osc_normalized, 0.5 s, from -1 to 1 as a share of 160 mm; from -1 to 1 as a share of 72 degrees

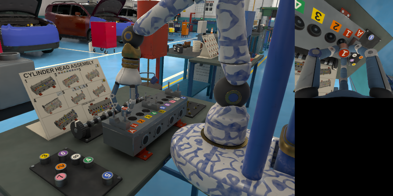R 378 159 183, 0 17 -99, -1 99 17, 29, tips 0 -23 146, 20 11 146, -20 11 146. Base. Camera -86 712 507, 52 -77 -37, -82 -57 2

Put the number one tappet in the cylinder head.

[0.005, 0.003, -0.126, 0.000, -0.001, -0.007, 0.79, 0.000, 0.000, 0.000, 0.000, 0.000, 0.000, 0.000, 0.000, 0.000, 0.000, 0.000, 0.000]
